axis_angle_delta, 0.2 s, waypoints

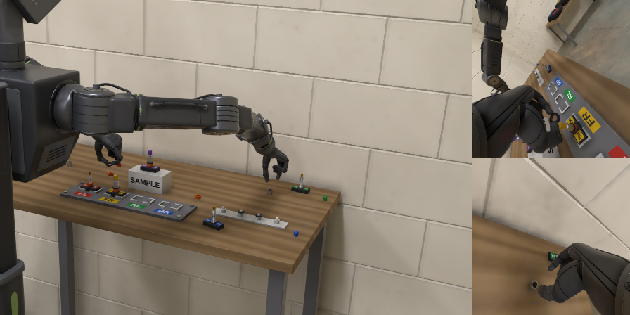R 664 -459 918, 0 0 -100, 85 -53 0, 17, tips 13 18 105, 13 60 105, 5 37 62, -8 33 56, -18 33 50. L 383 -51 973, 20 0 -98, 0 100 0, 7, tips 14 -25 91, 15 -51 91, 5 -37 54, -8 -35 48, -18 -35 44. Base. Camera -1048 -973 1567, 89 33 -31, 37 -93 5

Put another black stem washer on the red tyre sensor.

right position: 0.0 0.0 0.0; thumb: 0.0 0.0 0.0; index: -0.1 0.0 0.0; middle: 0.0 0.0 0.0; ring: 0.0 0.0 0.0; little: 0.0 0.0 0.0
left position: 1.3 5.3 2.1; rotation: 0.69 0.46 0.55 0.9; gripper: 0.0; thumb: 0.0 -0.5 -0.2; index: 0.0 0.4 -0.2; middle: 0.0 0.0 0.0; ring: 0.0 0.1 0.1; little: 0.0 0.0 0.0
base: 0.0 0.0 0.0
